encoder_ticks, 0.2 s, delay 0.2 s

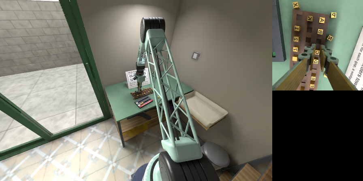R joints 19 54 89 0 37 71, 851 -286 48, 0 0 -100, 100 -2 0, 13. Torso joints 144. Base. Camera 56 171 804, 68 -35 -64, -46 -89 0
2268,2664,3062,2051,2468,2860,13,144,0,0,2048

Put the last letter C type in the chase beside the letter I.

2268,2658,3062,2051,2474,2861,0,144,0,0,2048
